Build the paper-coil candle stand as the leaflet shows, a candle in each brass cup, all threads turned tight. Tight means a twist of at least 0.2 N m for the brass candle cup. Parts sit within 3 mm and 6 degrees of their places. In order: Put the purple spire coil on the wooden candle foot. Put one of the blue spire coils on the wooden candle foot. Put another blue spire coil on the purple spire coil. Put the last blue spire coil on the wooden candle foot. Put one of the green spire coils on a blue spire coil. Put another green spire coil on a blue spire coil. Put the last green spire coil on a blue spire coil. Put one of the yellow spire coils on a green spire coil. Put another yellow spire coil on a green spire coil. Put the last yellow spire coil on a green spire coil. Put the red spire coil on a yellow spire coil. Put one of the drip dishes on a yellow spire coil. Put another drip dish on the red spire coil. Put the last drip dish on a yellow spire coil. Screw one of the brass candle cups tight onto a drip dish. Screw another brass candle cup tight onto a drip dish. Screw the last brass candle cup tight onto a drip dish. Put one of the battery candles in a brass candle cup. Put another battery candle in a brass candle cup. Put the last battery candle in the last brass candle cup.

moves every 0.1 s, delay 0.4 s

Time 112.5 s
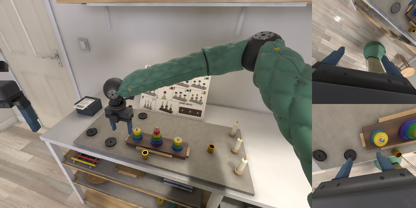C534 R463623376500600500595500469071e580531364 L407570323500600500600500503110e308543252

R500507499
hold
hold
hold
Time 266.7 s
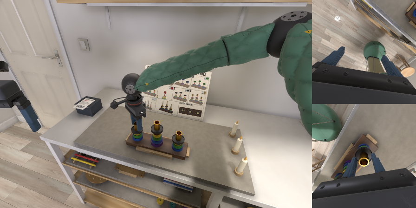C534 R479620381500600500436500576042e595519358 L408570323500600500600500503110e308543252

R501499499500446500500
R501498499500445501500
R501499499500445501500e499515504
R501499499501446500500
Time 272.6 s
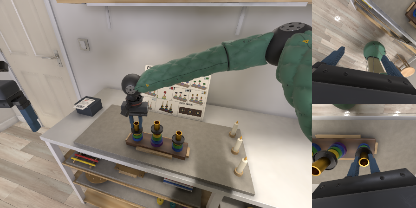C534 R479621381500600500400500508026e597524359 L407570323500600500600500503110e308543252

R501498499500551500500
R501498499500533500500
hold
R501498499500503500500
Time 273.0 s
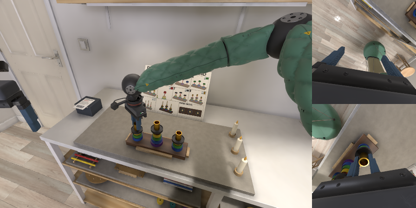C534 R479621381500600500448500585027e595518358 L407570323500600500600500503110e308543252

hold
hold
R501498499500500501516
hold
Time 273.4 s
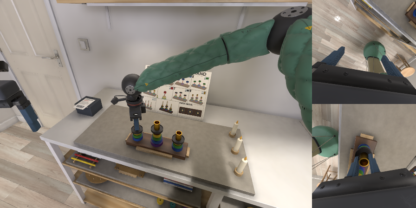C534 R479621381500600500484500599027e593515357 L407570323500600500600500503110e308543252

hold
hold
hold
hold
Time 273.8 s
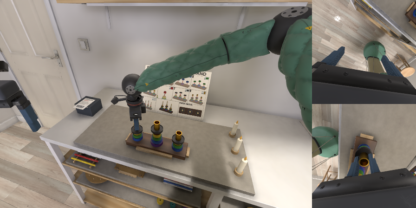C534 R479621381499600500485500599034e593515357 L407570323500600500600500503110e308543252

R501499499500500500460
R501499499500500500460
R501498499500500500460
R501498499500500500471
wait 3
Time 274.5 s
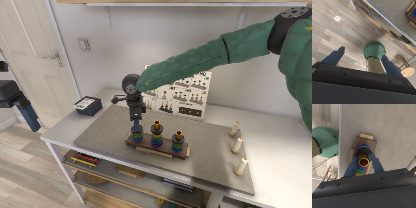C534 R479621381499600500485500599028e594515357 L407570323500600500600500503110e308543252

R501496499
hold
hold
R501497499500502500500
R501498499500504500500
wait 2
R501498499500504500500e493500502
R501498499500506500500
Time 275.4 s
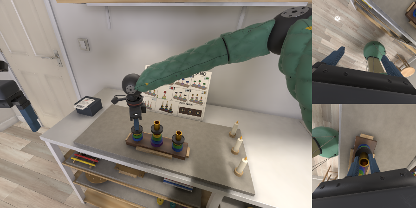C534 R479621381499600500486500599026e594515357 L407570323500600500600500503110e308543252

R501498499500505500500
hold
hold
R501498499500500500512
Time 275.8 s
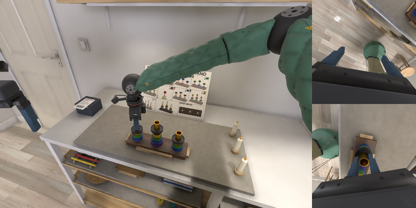C534 R479621381499600500490500599027e593515357 L407570323500600500600500503110e308543252

hold
hold
hold
R501499499
hold
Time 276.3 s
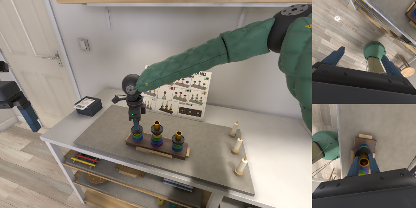C534 R479621381499600500494500600026e593514357 L407570323500600500600500503110e308543252

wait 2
R501499499501479500500
R501499499501458500500
R501499499500451500500
R501498500500451500500e501517505
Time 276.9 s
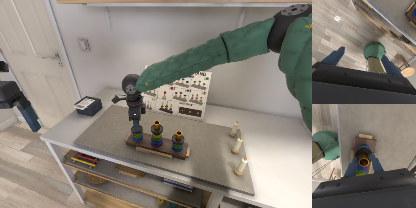C534 R479621381500600500494500600038e593514357 L407570323500600500600500503110e308543252

R501499499500451500500
R501498498500453500500
R501498499500471500500
R501499499500491501500
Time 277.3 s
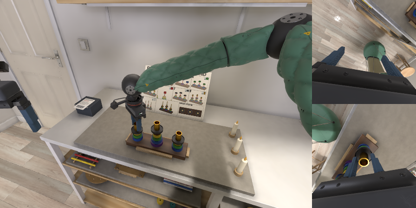C534 R479621381500600500439500579038e595519358 L407570323500600500600500503110e308543252

R501499499
R501498499501500500461
R501498499
hold
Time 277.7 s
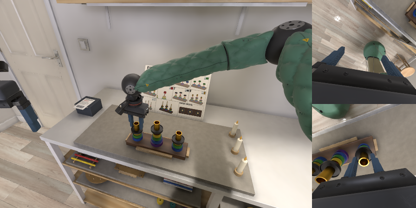C534 R479621381500600500407500537038e596523359 L407570323500600500600500503110e308543252

hold
R501499499500503500500
R501499499500520500500e493497501
R501499499500537500500
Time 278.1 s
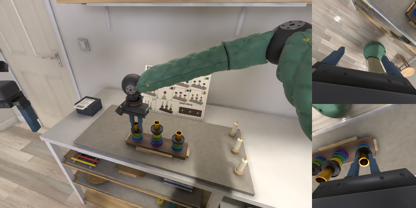C534 R479621381500600500407500536026e597523359 L407570323500600500600500503110e308543252

R501499499500545500500
R501499499500543500500e492493500
R501498499500528501500
R501498499500510501500
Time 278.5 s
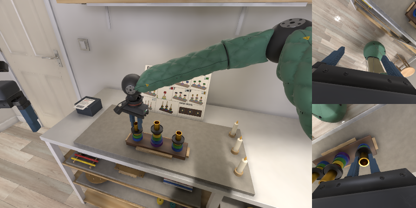C534 R479621381500600500416500555026e596522359 L407570323500600500600500503110e308543252

hold
hold
R501498499500501500517
hold
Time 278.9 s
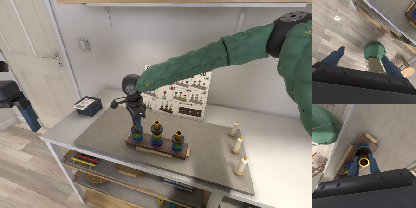C534 R479621381500600500451500587026e594518358 L407570323500600500600500503110e308543252

hold
hold
hold
hold
R501487499500492500500
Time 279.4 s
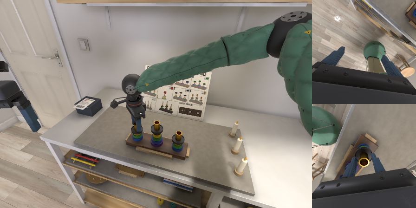C534 R479621381500600500452500588043e594518358 L407570323500600500600500503110e308543252

R503475499501485500500
R511464500501482500500
R521461500500482500500
R535470501500483500500e531495488
R545482502500482500493e538500486
R551492503500482500500e542506485
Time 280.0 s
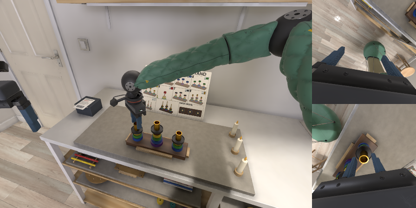C534 R479616381500600500443500582043e596516357 L407570323500600500600500503110e308543252

R552499503499482500500
R551501503500483500500
R551502503500483499500
R552501503500482499500
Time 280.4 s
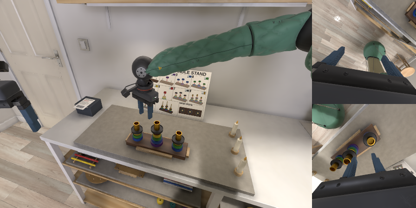C534 R493603382500600501423499564043e611512351 L408570323500600500600500503110e308543252

R551501502500482500500e537512479
R552501502500483500500e536511477
R553501503500482500500e535513476
R551502503500482500500e532515477
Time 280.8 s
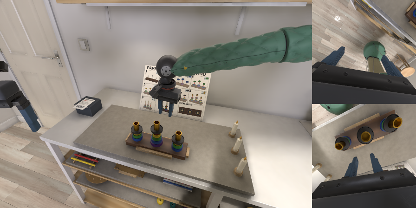C534 R515604383500600500409500541036e631517342 L407570323500600500600500503110e307544252

R551502503500483499500e531514476
R552502503500483499500e531514474
R552501503500482500500e529514473
R551501503500482500500e526514474
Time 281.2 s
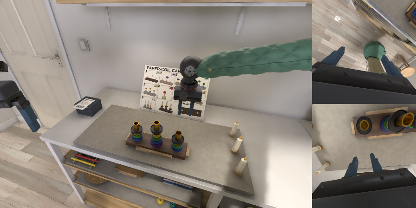C534 R537605385499600500401499514036e649522330 L407570323500600500600500503110e307544252

R551501502500483500500e524514474
R552502502500483500500e523514473
R551502503500482499500e520513475
R551501503500482499500e518513476
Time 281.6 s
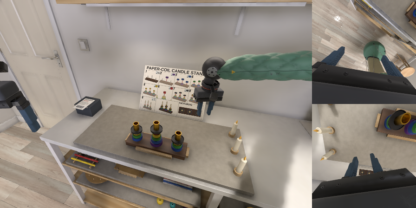C534 R559606386499600500401499487036e663528317 L407570323500600500600500503110e307544251

R550502503501483500500e517511475
R542509502501483500500e513512481
R532515502500482500500
R519517501500482499500
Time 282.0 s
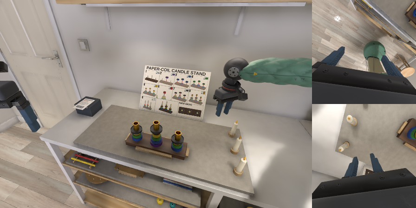C534 R582607388500600500408500461036e674534303 L407570323500600500600500503110e307544252

R507514500500484499500
R500508499500490500500
hold
hold
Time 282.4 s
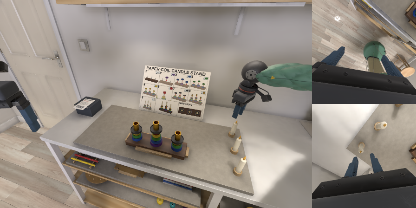C534 R600612389499600500421499438036e681540293 L407570323500600500600500503110e307544252

hold
hold
hold
R499499499
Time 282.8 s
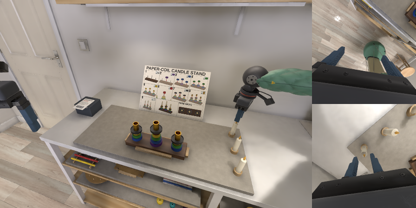C534 R602616389500600500432500427036e681542292 L407570323500600500600500503110e307544252

hold
R499498499
hold
hold
R500499499
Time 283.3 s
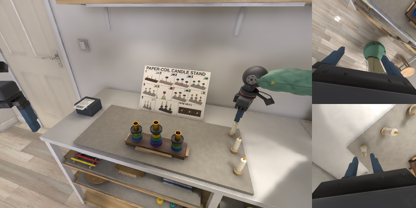C534 R601616389500600500432500427036e681542293 L407570323500600500600500503110e307544252

R500504499
R500512499
R500520500
R500527500e495503510
R500527499e495503510
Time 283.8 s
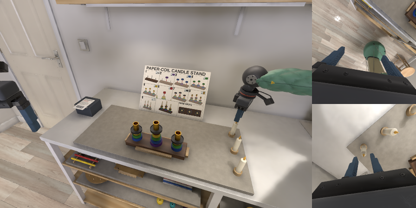C534 R601616389500600500432500427036e681542293 L407570323500600500600500503110e307544252

R500523499
R500517498
R500511499
R500506499
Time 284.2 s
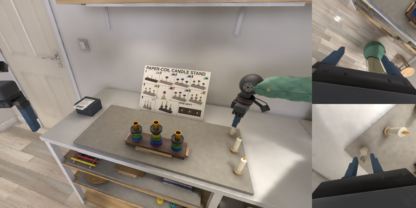C534 R601624390500600500432500427036e681543295 L407570323500600500600500503110e307544252

hold
hold
R500498499500499500464
hold
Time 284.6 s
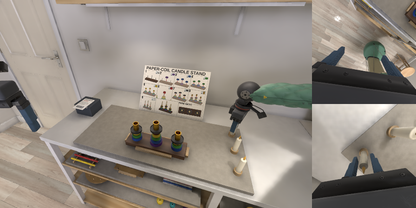C534 R601633389500600500432500427036e680545296 L407570323500600500600500503110e307544252

hold
hold
hold
hold
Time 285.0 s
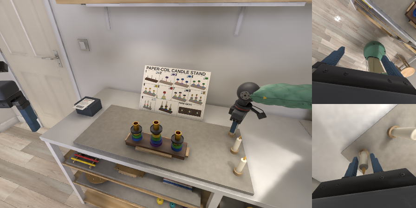C534 R601634389500600500432500426036e680546296 L407570323500600500600500503110e307544252

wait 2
R500496499
R500492499
R500488499
R499485499500499500500
R495481499500493500500
R488478498500487500500
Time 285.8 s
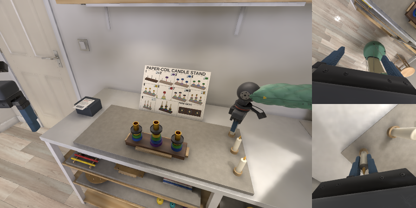C534 R601633389500600500432500426019e680546296 L407570323500600500600500503110e307544252

R472480497500484500500e488490519
R456483496500482500500e482485528
R449486496500482500500
R448487496500483500500
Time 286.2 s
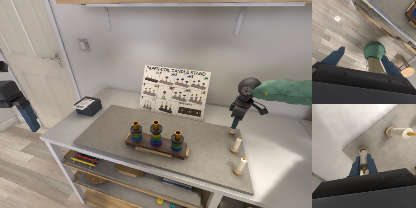C534 R600627389500600500436500423019e680544295 L407570323500600500600500503110e307544252

R448486495500483500500
R449486494500483501500e473487533
R449486494500483501500e470486534
R449486495500483500500e469489534
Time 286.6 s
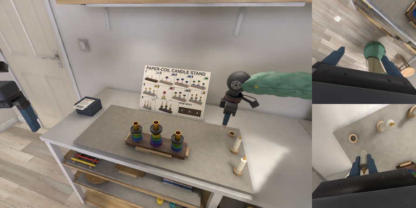C534 R584620389500600500458500409019e675539304 L407570323500600500600500503110e307544252

R448486495500483500500e467490534
R449487495500483501500e464490533
R449486496500483501500e463491532
R451486495500483501500e463493530
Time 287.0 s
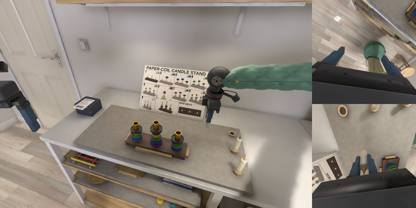C534 R561615387500600500482500402019e664534318 L407570323500600500600500503110e307544252

R450487495500483500500e461493530
R449486495501483500500e457493530
R449486495500483501500e456494528
R450486495500483501500e458495525
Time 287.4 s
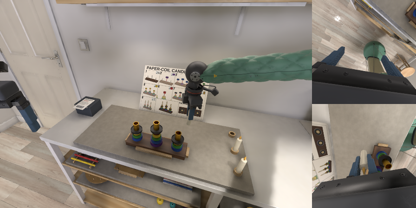C534 R541610385500600500505500400019e650528331 L407570323500600500600500503110e307544251

R450487495500483501500e456496524
R449486495500482501500
R451486495500483500500
R451488495501484500500
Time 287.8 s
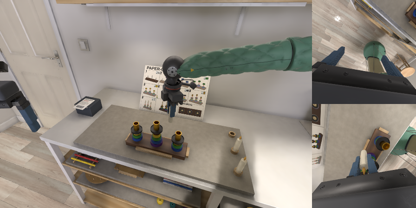C534 R516604384500600500534500406019e633524343 L407570323500600500600500503110e307544252

R457497496501490500500e457501517
R466507496e464504514
R482513497500500501500e478509510
R496514498
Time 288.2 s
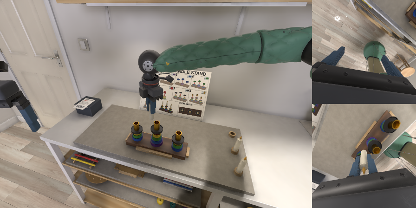C534 R493598382500600499558499418019e614521352 L407570323500600500600500503110e308543252

R502508499
hold
hold
hold
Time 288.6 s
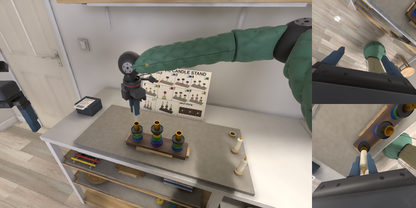C534 R479601381501600500565499424019e601522357 L408570323500600500600500503110e308543252

hold
hold
hold
R503499499
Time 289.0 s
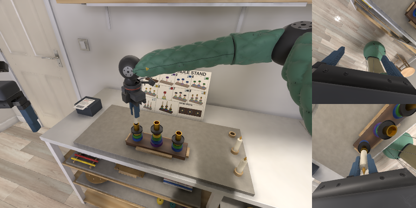C534 R478603381500600500565500424019e601523358 L407570323500600500600500503110e308543252

hold
hold
R501498499
hold
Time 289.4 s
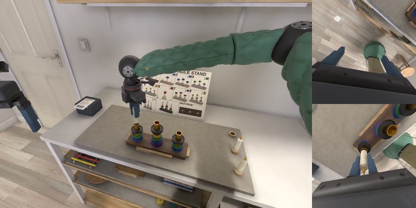C534 R479603381500600500565500424019e601523358 L407570323500600500600500503110e308543252

R501500499
R501502499
R501503499
R502503499
R502503499
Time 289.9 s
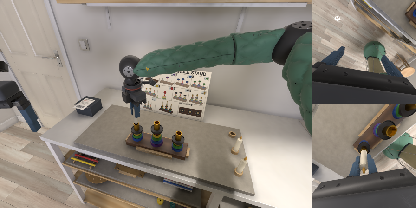C534 R479603381500600500565500424019e601523358 L407570323500600500600500503110e308543252

R501504499
R501504499
hold
hold
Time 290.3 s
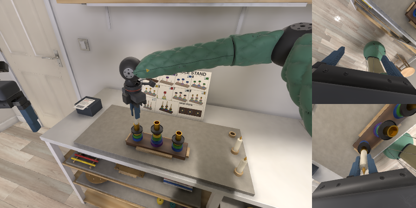C534 R479605381500600500565500424019e601524358 L407570323500600500600500503110e308543252

hold
R501502499
R501506499
R501506499
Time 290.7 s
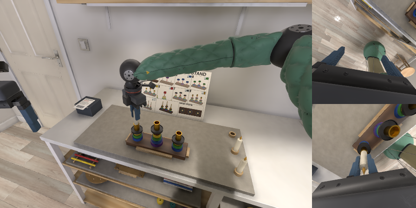C534 R479607381500600500565500424019e601525358 L407570323500600500600500503110e308543252

R501504499500500500516
hold
R501501499
hold
hold
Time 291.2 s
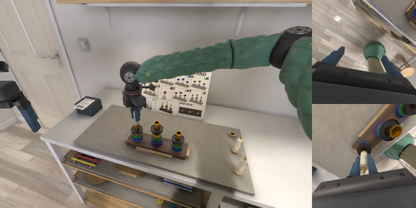C534 R479609381500600500565500424019e601527359 L407570323500600500600500503110e308543252

R501498499
hold
hold
R501486499501497500500
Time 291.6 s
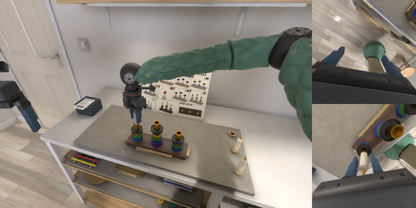C534 R479610381500600500565500424035e601527359 L407570323500600500600500503110e308543252

R502472499501495500500
R502458499500494500500e499482495
R504449498500494500500
R510446497500494500500
R519452496500494500500
R534471495500494500500e526494488
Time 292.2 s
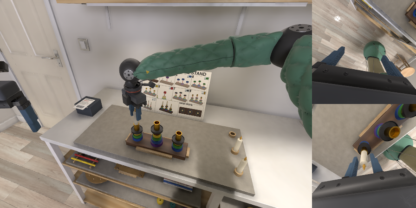C534 R479604381500600501568500426035e601524358 L407570323500600500600500503110e308543252

R547490493500494500500e538502485
R552506492499495500500e542511485
R552512492499495500500e542515484
R552514492500494500500e542517482
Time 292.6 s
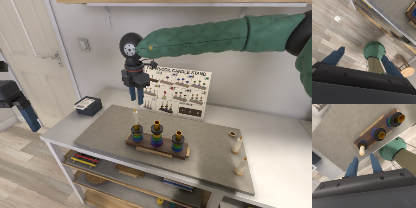C534 R483583380500600501574500433035e607515353 L407570323500600500600500503110e308543252

R552515491500494499500e542517480
R553515491500494499500e541518478
R551514491500494500500e539518476
R552514491500494500500e540519473
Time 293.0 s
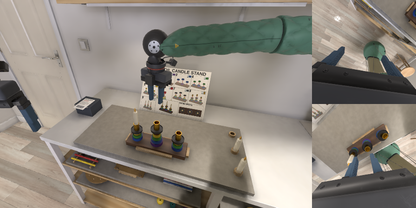C534 R504583377500600500580500439035e626517345 L407570323500600500600500503110e308543252

R552515492500494500500e538519471
R553515492500494499500e537519469
R551514492500494499500e535518468
R552514491500494500500e534520465
